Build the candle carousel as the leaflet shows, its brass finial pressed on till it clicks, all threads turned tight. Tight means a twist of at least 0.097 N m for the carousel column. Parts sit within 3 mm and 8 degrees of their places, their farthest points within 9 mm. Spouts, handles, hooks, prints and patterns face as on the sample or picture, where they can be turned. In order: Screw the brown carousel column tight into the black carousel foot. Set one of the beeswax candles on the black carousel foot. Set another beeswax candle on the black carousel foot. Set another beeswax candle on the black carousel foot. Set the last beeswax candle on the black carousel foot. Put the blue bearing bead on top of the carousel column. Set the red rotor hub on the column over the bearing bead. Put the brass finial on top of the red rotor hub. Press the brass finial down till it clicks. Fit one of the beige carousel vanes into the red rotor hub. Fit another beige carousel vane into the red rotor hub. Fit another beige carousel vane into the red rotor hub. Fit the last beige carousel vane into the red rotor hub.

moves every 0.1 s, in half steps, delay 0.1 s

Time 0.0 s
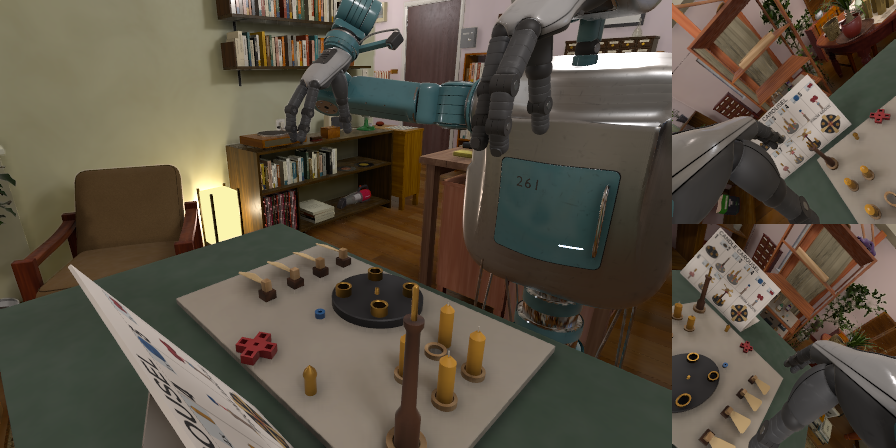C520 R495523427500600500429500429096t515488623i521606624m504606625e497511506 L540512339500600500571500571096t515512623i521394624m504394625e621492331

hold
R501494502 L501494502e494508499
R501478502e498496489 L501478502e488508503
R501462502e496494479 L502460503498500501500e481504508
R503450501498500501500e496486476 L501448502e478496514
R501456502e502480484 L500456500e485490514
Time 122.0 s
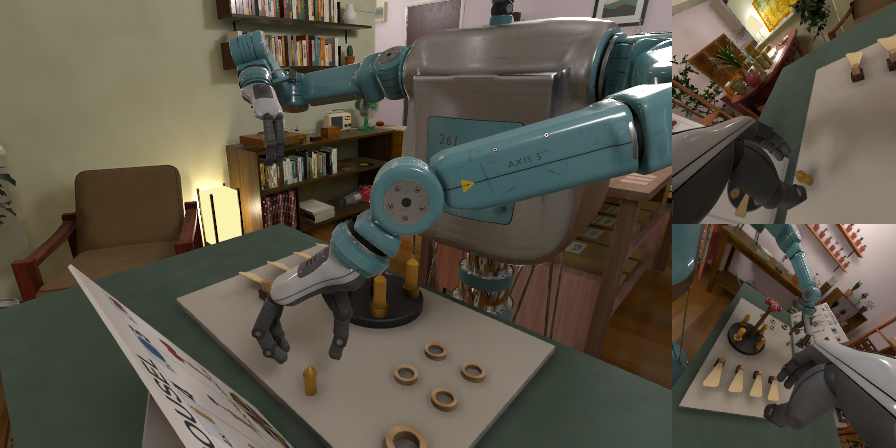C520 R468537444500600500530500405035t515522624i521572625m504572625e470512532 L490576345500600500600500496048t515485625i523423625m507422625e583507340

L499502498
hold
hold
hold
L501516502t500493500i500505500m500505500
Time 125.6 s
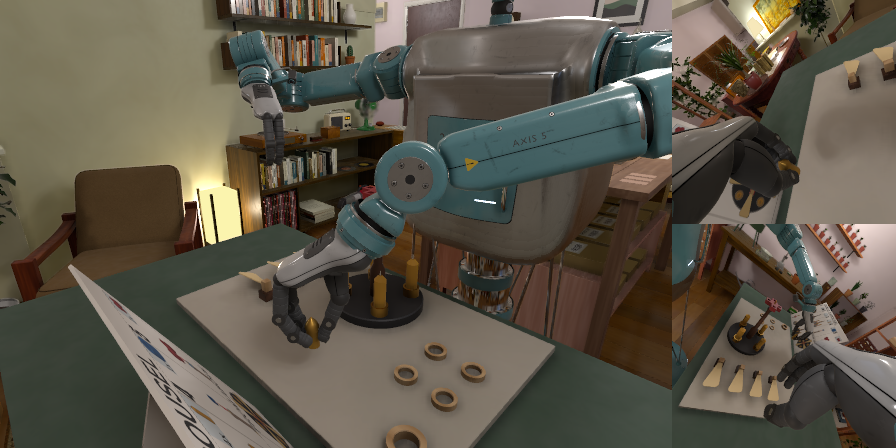C520 R469537444500600500530500405035t515522624i521572625m504572625e470512532 L493567350499600500600501496005t515465624i524444625m505446625e587501338

L526414555
L531418561e519444497
L532424567e519444500
L535430571
L535436575
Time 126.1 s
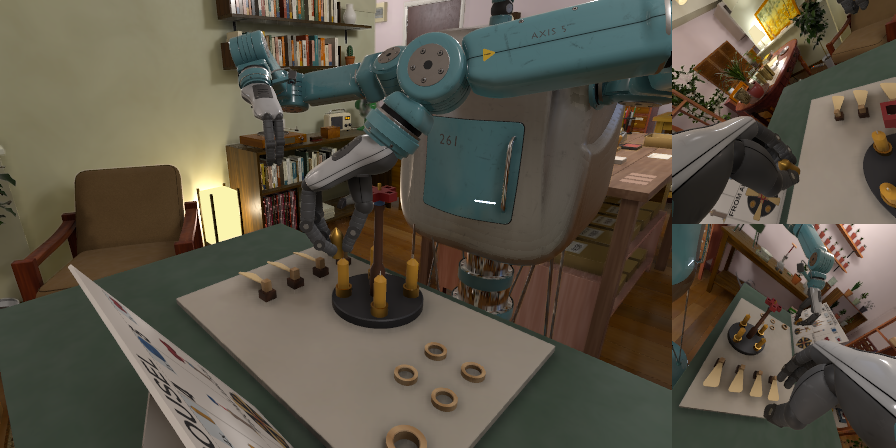C520 R469537444500600500530500405035t515522624i521572625m504572625e470512532 L502546367499600500600501496005t515465624i524444625m505446625e592487337

L537442578
L538448583501502497500
L539456585e494460513
L538464583e489460517
L533474572500500500500e488468515
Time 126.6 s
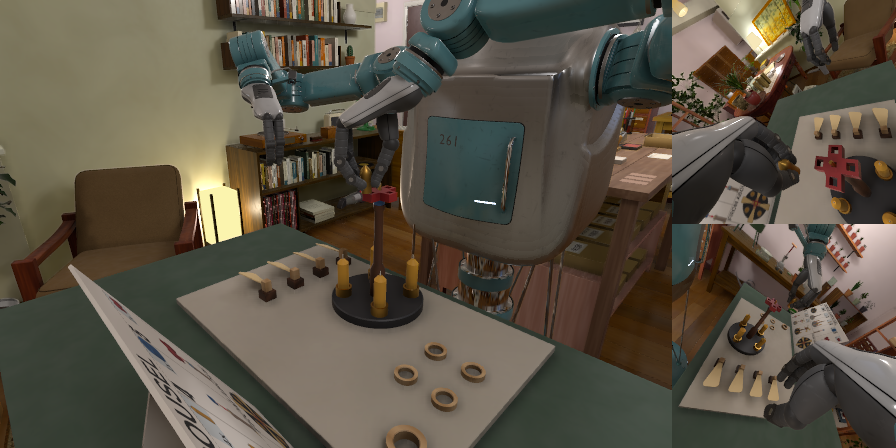C520 R469537444500600500530500405035t515522624i521572625m504572625e470512532 L512533389500600500600500495005t515465624i524444625m505446625e592477340

L525486553e489478512
L515498531
L506506513
L501508504
L501508502
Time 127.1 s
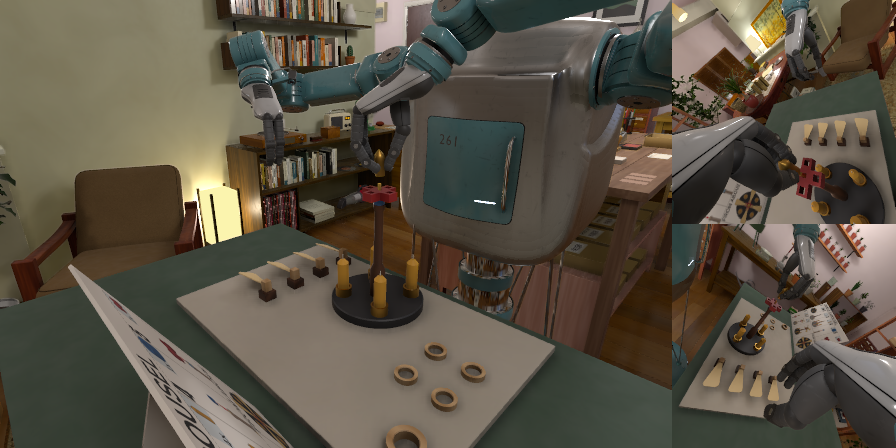C520 R469537444500600500530500405035t515522624i521572625m504572625e470512532 L516532396500600499600500496005t515465624i524444625m505446625e590474342

hold
L500502500
Lt501479492i497513495m500509495
hold
hold
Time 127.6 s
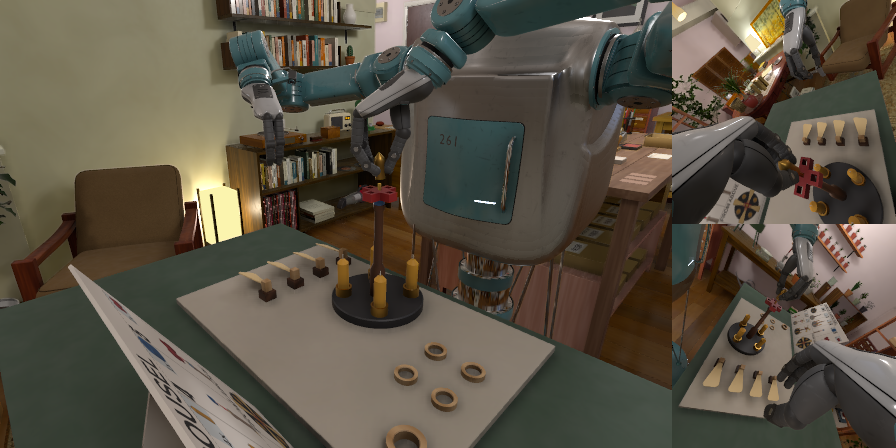C520 R469537444500600500530500405035t515522624i521572625m504572625e470512532 L516533396500600500600500495005t515465624i523444626m505446625e590475342

L500504500499500503500
L500510500499500506500
L502514499
L501512497
hold
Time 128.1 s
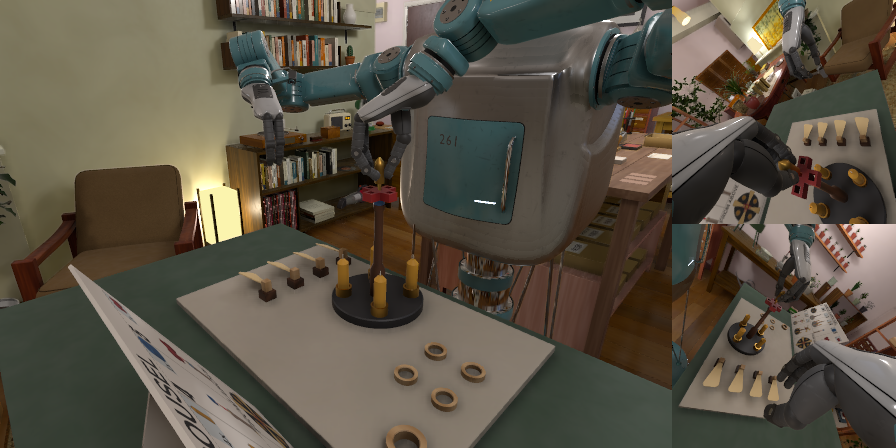C520 R469537444500600500530500405035t515522624i521572625m504572625e470512532 L516535396498600499600502495005t515465624i523444626m505446625e590476341

L500502500
hold
hold
L500504500t501489497i499507498m500505498
L500508500t500501500i500501500m500501500
Li500499500m500499500
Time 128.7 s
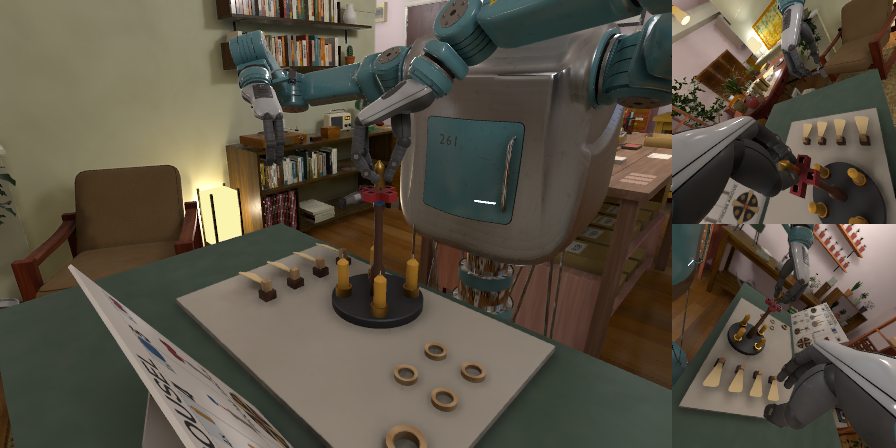C520 R469537444500600500530500405035t515522624i521572625m504572625e470512532 L516536396498600499600502495007t515466624i524443626m505446625e590477341

L500502500t500501500i499498500m500498500
Lt500501500i499497500m500497500
L500500500t500502500i500497500m500497500
L500492500t500508499i500490499m500488499
L500482500501500497500t500508500i500492500m501490500
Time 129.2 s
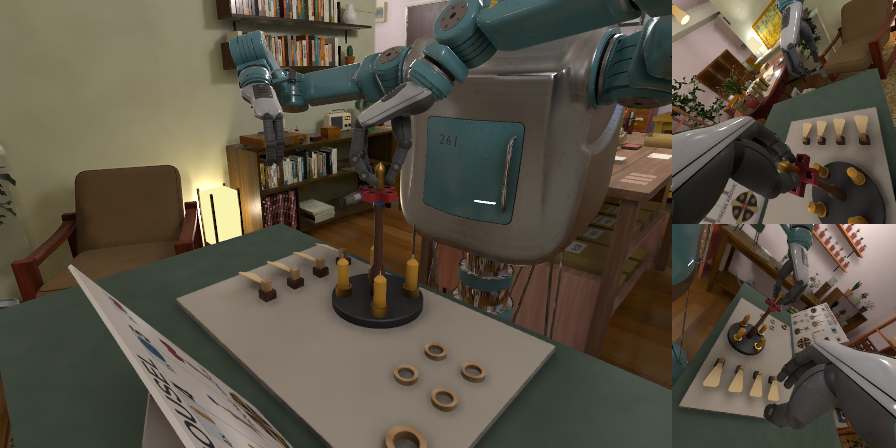C520 R469537444500600500530500405035t515522624i521572625m504572625e470512532 L516536396498600499600502495016t515470624i523438626m505440625e590477341

L500476500t500504500
L501476502502500496500i501499500
L500486500
L500494500
hold
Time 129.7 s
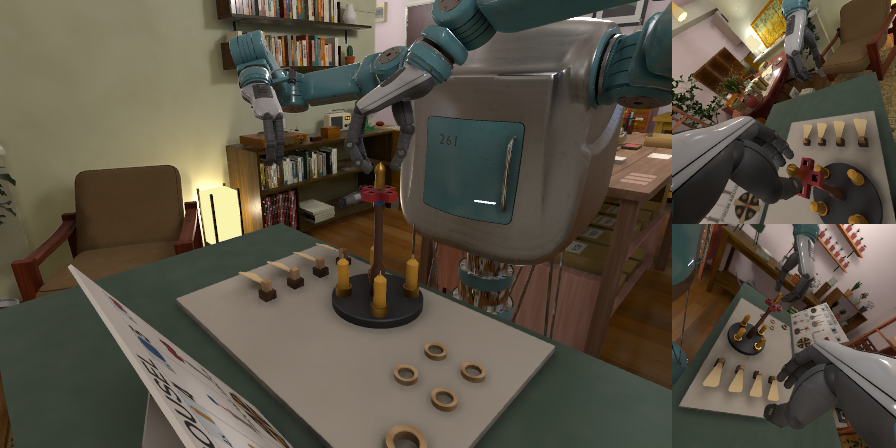C520 R469537444500600500530500405035t515522624i521572625m504572625e470512532 L516531396500600500600500495026t515474624i524433625m506433625e591475341

hold
Lt500498500i500503500m500503500
Lt500495500i500505500m500505500
Li500505500m500505500
Lt500496500i500506500m500505500
Lt500496500i500506500m500505500
Li500506500m500505500
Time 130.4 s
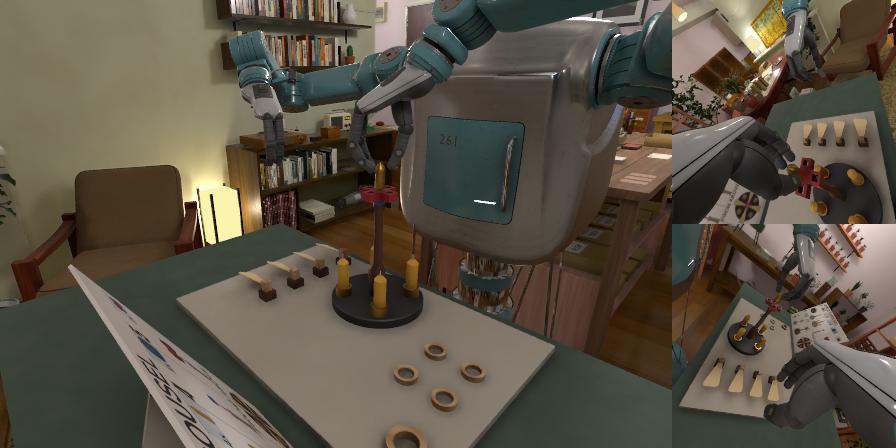C520 R469537444500600500530500405035t515522624i521572625m504572625e470512532 L516531396500600500600500495015t515469624i524440626m506439625e591475341

Lt500496500i500506500m500505500
Lt500496500i500506500m500505500
Lt500499500i499502499m500501499
Lt501491497i498504497m500504497
L500502500t502482493i497507496m500507495
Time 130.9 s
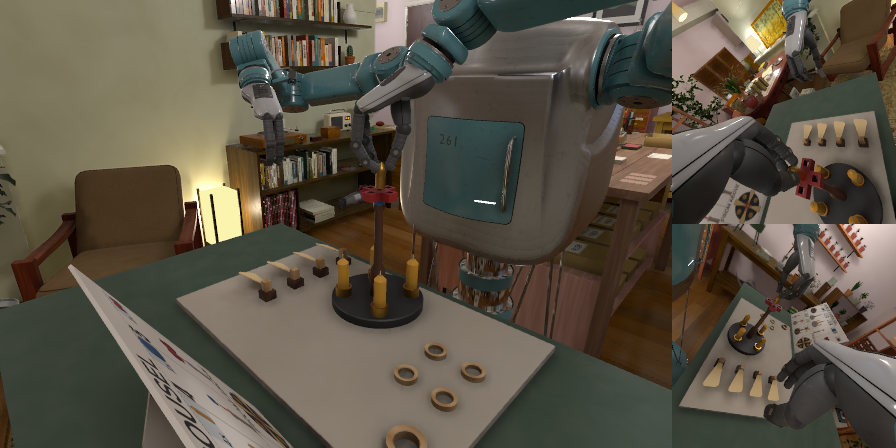C520 R469537444500600500530500405035t515522624i521572625m504572625e470512532 L516531396500600500600500495007t515467625i524446626m506444626e591474341

Lt503477491i497510496m499510495
Lt502479492i498511496m499512494
L500506500t502481493
L502512499
L502518499
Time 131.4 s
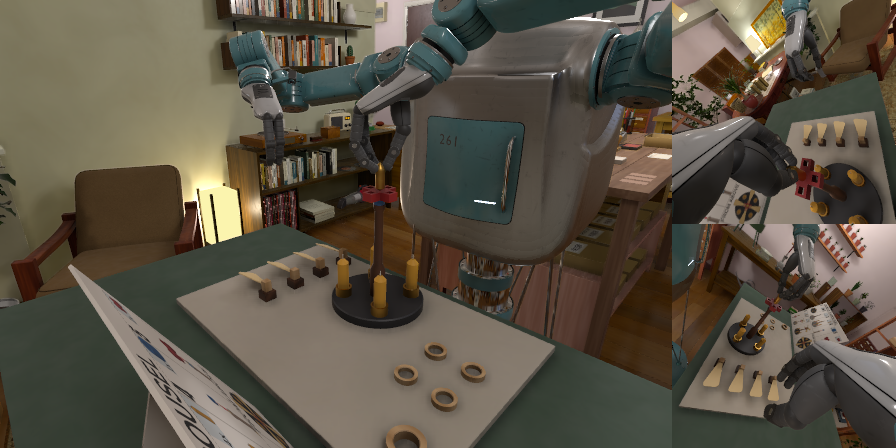C520 R469537444500600500530500405035t515522624i521572625m504572625e470512532 L516532396500600500600501495004t515463623i524447625m506443626e590475341

L504524499
L504530499e496504501
L504534499e494508499
L506534498499500496500
L505534497
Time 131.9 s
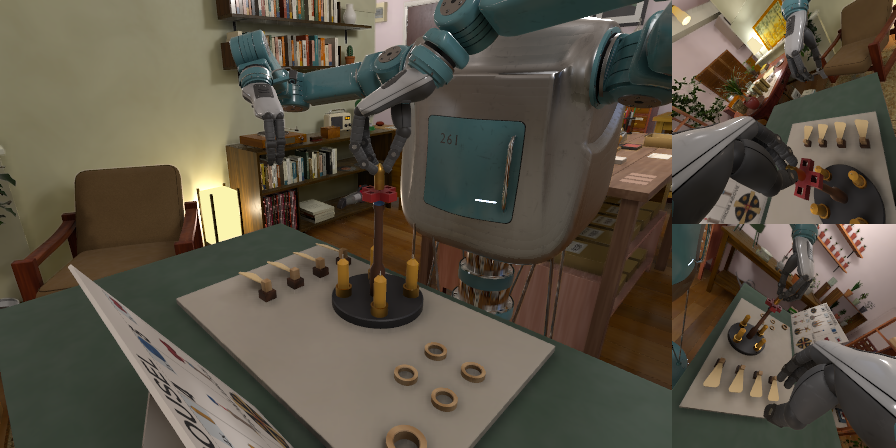C520 R469537444500600500530500405035t515522624i521572625m504572625e470512532 L516532397498600500600502495003t514463623i524447625m506443625e591475341

hold
hold
L503524498t502485494i498507497m500509496
L501516497t501495499i499502499m500503499
L501508497t500501500i500499500m500499500
L501500497t500501500i500499500
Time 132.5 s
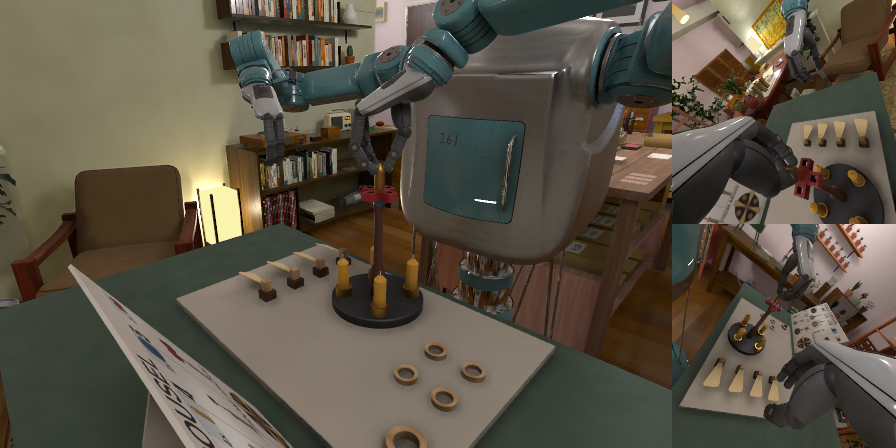C520 R469537444500600500530500405035t515522624i521572625m504572625e470512532 L516532397499600500600501495005t514464623i524446625m506442625e590474341

L499500498t500502500i500498500m500498500
Lt500502500i500498500m500497500
L499508498t500506500i501492500m500493500
L499516498t501510500i501487500m500492500
L498522501t501508501i500486500
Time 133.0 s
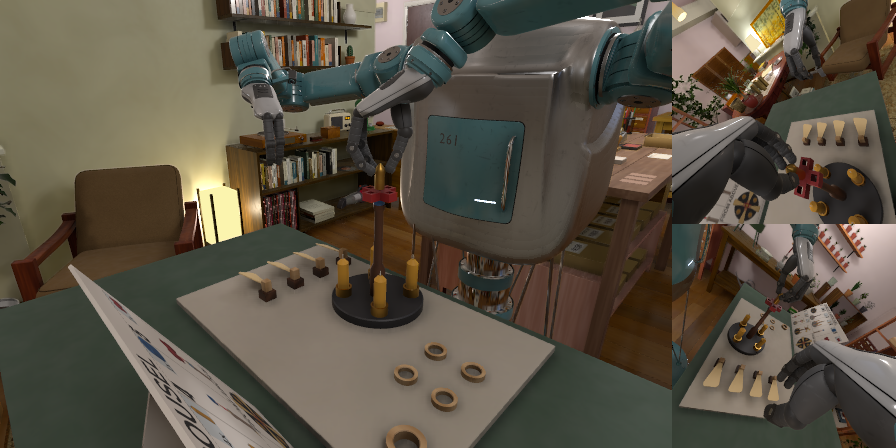C520 R469537444500600500530500405035t515522624i521572625m504572625e470512532 L516533396500600500600500495019t514471623i525438625m506435625e590475341

L498520501t501503501i498493501m501497500
L500512500i498499501
L500504500i499502500
Li500502500
hold
Lt500497500i500502500m500503500
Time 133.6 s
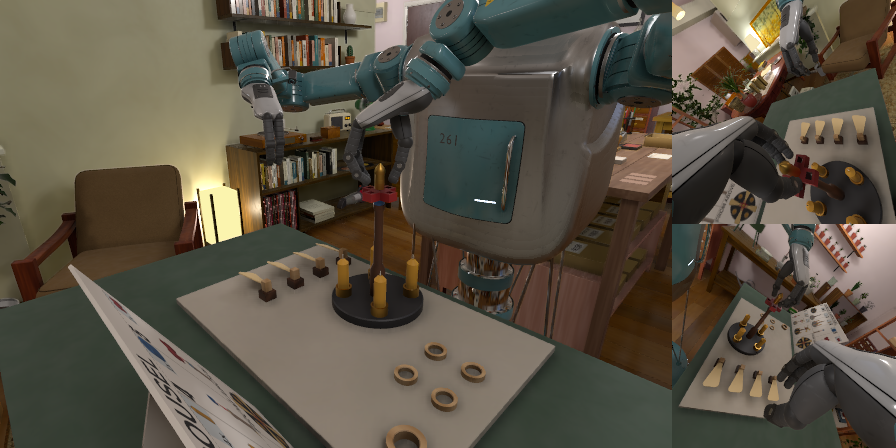C520 R469537444500600500530500405035t515522624i521572625m504572625e470512532 L516536397500600500600500495026t515474624i524433626m507432625e589477341

Lt500495500i500505500m500505500
Lt500495500i500505500m500505500
Lt500495500i500505500m500505500
Lt500495500i500506500m500505500
Lt500496500i500506500m500505500
Lt500501500i500506500m500505500
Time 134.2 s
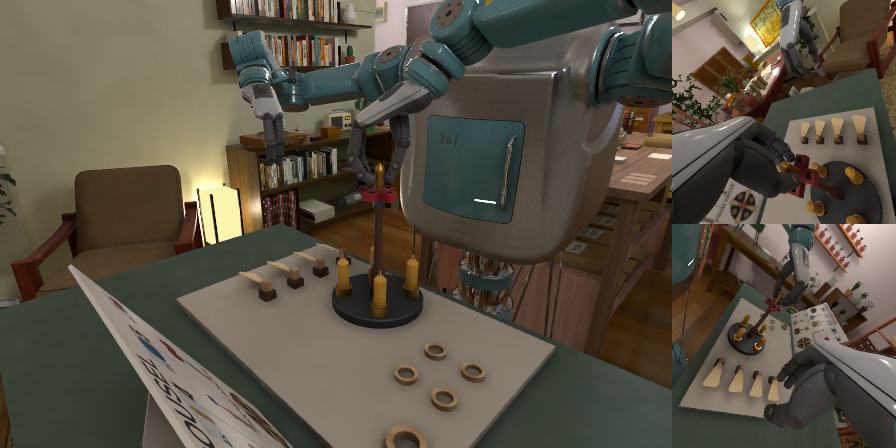C520 R469537444500600500530500405035t515522624i521572625m504572625e470512532 L516536397500600500600500495012t515467625i524440626m507440625e589477341

Lt500501500i500506500m500506500
Li500506500m500500499
Lt500493499i499502499m500502499
Lt501486496i499503497m499504497
Lt501486496i498504498m499506498
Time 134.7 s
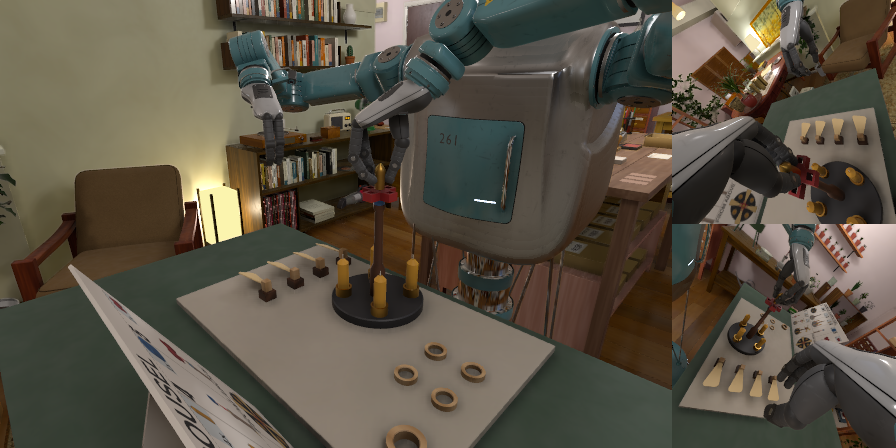C520 R469537444500600500530500405035t515522624i521572625m504572625e470512532 L516536397500600500600500495008t515467625i524445626m507443626e589477341

Li499505498
L499498498i498507498
L499496498m500506497
L499494498
Lt501487496m500506497
Lt501486495i499507497m500507497
Lt501484495i498508497
Lt501483494m499508496
Rt500496500i500505501m500496498
Rt500486502i498516502m500483487
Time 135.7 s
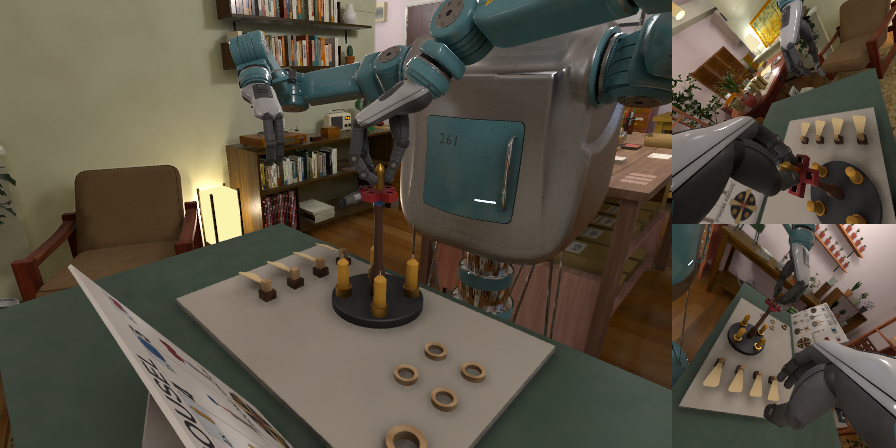C520 R469537444500600500530500405035t515522624i521572625m504572625e470512532 L516536396500600500600500495007t515466624i524445626m506444625e589477341

Rt500475501i496524501m501474469
Rt500472498i495524498m502477460
Rt500480496i496517496m502489468
Rt500490497m501497483
Rm500499493
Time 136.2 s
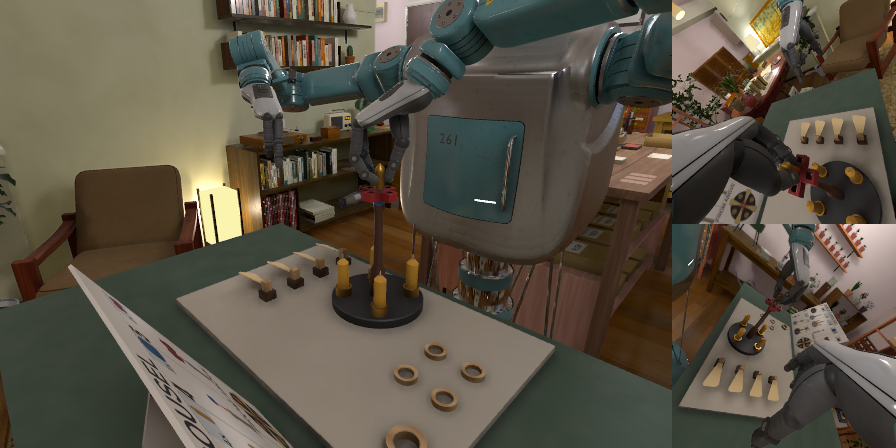C520 R469537444500600500530500405068t515490624i516603625m506543581e470512532 L516536396500600500600500495006t515465624i524445626m506444625e589477341

Rm500501495
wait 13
Lt500484495i498509497m500507497
hold
hold
hold
R501508490t500510502i500490502 L500498500t500489497i499506498m500505498
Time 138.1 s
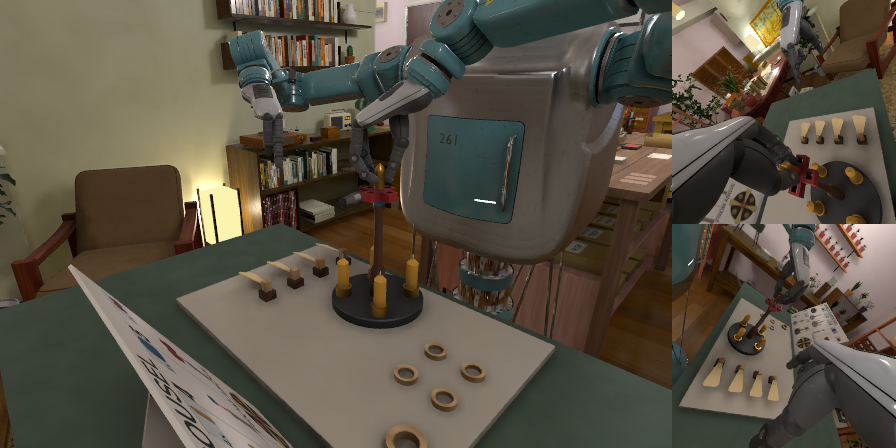C520 R469537444500600500530500405071t515488623i515605624m506544574e470512532 L516536396500600500600500495006t515466625i523445626m506444626e589477341

R501520480500504500500t500515502i500485502 L500500500t500497499i500501499m500501499
R501534466500518500500t500516501i500484501 Lt500501500i500499500m500499500
R501544454500534500500t500512500i500488500 L500500500t500501500i500498500m500498500
R499556441499548498500t500511500i500489500 Lt500502500i499498500m500498500
R500566431499558498500t500513500i500488500 L500498500t500502500i499498500m500497500
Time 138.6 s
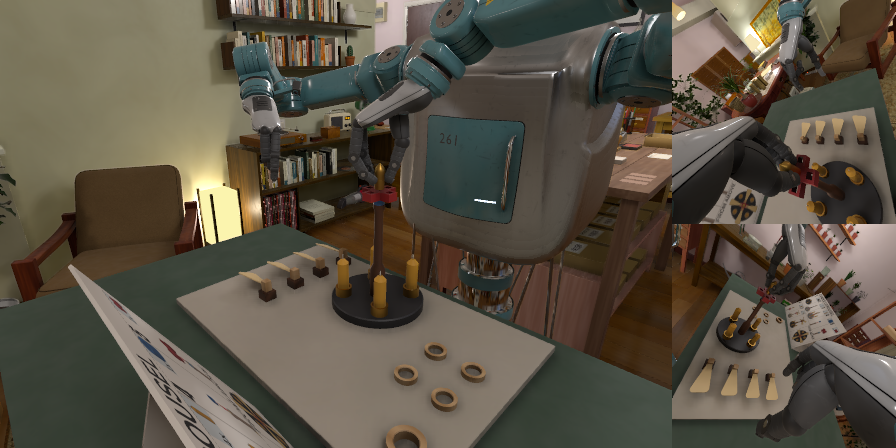C520 R468545435500600500513500401043t515507624i515586625m506544574e469518526 L516536396500600500600500495011t515468625i524443626m507442626e589477341

R501570425499564498500t500513500i500488500 L500484500t500506500i499491500m500493500
R503570424499566498500t500510500i500489500 L500468500t500510500i500487500m500489500
R501570425499566498500t500508500i500495500 L501458497t500509499i501487499m500489499e512472507
R501570425497564499500t500502500i500496500 L504458492i501493499
R502566430498560501500t500503500 L518468476
